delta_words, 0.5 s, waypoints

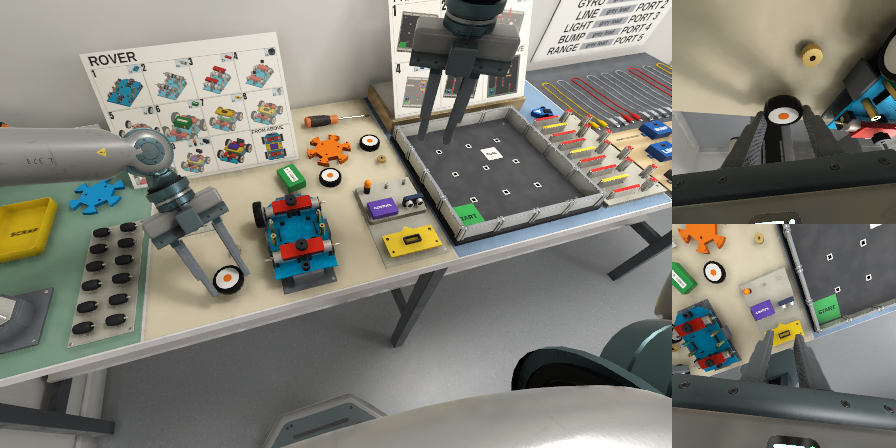R 170 338 446, 0 100 0, 97 0 -24, 32. L -206 544 275, 37 82 -43, 78 -2 63, 56. Base. Camera 582, 0 80 60, 100 0 0

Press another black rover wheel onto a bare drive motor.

R right 0 L right 13 up 32 away 8 tipaway 29 cw 27 tipright 23 close 10 B500500500
